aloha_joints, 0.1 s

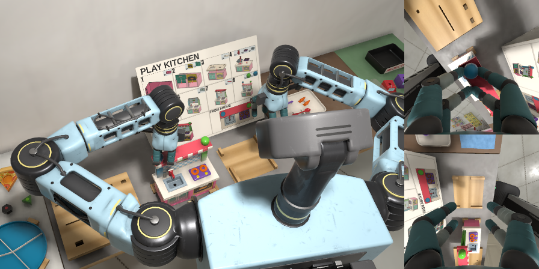R joints 80 38 -73 105 -94 102 48, 453 -124 221, -1 0 -100, -96 -29 1, 51, tips 19 -34 130, 19 34 131, -19 34 131, -19 -34 131. L joints 89 56 -91 124 89 -90 -127, 390 177 181, 0 1 -100, 97 -26 0, 17, tips 20 15 131, 19 -18 130, -19 -5 127, -19 6 127. Torso joints 701. Base. Camera -221 255 1109, 58 -16 -80, -18 -98 7
[1.559, 0.977, -1.580, 2.164, 1.551, -1.563, -2.215, 0.16, 0.020, 0.015, 0.131, 0.019, -0.018, 0.130, -0.019, -0.005, 0.127, -0.019, 0.006, 0.127, 1.402, 0.660, -1.274, 1.827, -1.647, 1.789, 0.844, 0.46, 0.019, -0.034, 0.130, 0.019, 0.034, 0.131, -0.019, 0.034, 0.131, -0.019, -0.034, 0.131, 0.701, 0.000, 0.000, 0.000]

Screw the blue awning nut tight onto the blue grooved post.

[1.555, 0.972, -1.575, 2.158, 1.552, -1.566, -2.154, 0.02, 0.019, 0.000, 0.125, 0.019, 0.005, 0.121, -0.019, 0.005, 0.122, -0.019, -0.004, 0.122, 1.402, 0.660, -1.274, 1.827, -1.647, 1.789, 0.845, 0.47, 0.019, -0.034, 0.130, 0.019, 0.035, 0.131, -0.019, 0.035, 0.131, -0.019, -0.035, 0.131, 0.701, 0.000, 0.000, 0.000]
